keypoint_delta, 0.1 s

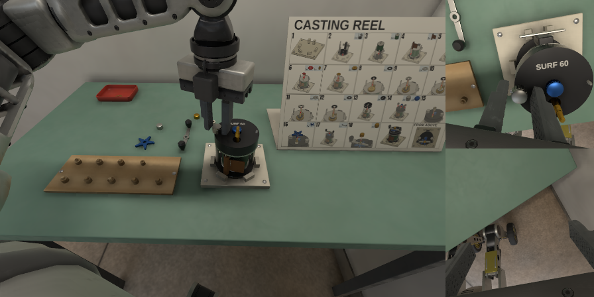R 465 129 121, 0 100 0, 93 0 -37, 110. L -11 229 292, 0 100 0, 91 0 -41, 27. Base. Head 22 45. Camera 1204, 0 71 70, 100 0 0

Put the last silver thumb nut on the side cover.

L499491500 B500500500
